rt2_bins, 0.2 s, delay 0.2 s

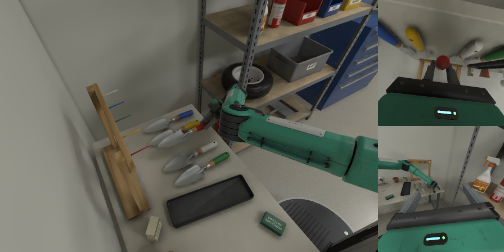R 404 -351 494, 59 80 -11, 79 -54 29, 110. L 689 267 81, 13 79 -59, -99 16 0, 29. Camera 186 746 845, 53 -40 -75, -61 -79 -1

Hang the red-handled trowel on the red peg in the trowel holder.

0 128 128 128 128 128 128 0 128 127 130 128 128 128 255
